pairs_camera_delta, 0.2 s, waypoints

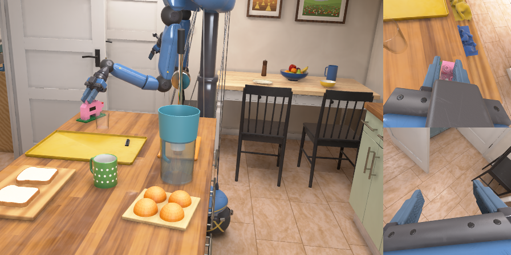R -271 -542 2845, -40 42 82, 63 -52 57, 94. L -520 -137 1894, -36 83 -43, -90 -18 40, 27. Base. Camera 599, 5 -95 -32

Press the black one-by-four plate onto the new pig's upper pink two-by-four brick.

R: position x=+0 y=+0 z=+0 | L: position x=+1 y=-3 z=-1 | base forward=+0 left=+0 turn_left=+0.0
